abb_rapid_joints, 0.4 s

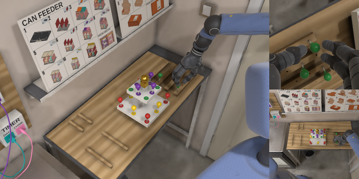R joints 114 50 -118 111 -59 17 61, 738 -230 112, 4 30 -95, -4 95 30, 28, tips 0 -26 176, 15 25 178, -15 25 178. Torso joints 680. Base. Camera -127 400 1091, 65 -27 -71, -38 -92 1
MoveAbsJ [114.3,49.6,-118.0,111.0,-59.4,17.4,61.2], vmax, fine, tool0;
g_MoveTo 28.2;
Set_thumb [0.0,-25.9,176.2];
Set_index [15.2,24.7,177.9];
Set_middle [-15.2,24.9,178.0];
Set_torso [679.6];
Set_base [0.0,0.0,0.0];

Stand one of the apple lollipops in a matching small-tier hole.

MoveAbsJ [112.1,49.6,-117.8,110.7,-58.0,15.5,61.7], vmax, fine, tool0;
g_MoveTo 27.9;
Set_thumb [0.0,-25.8,176.1];
Set_index [15.2,24.0,177.9];
Set_middle [-15.2,24.1,178.0];
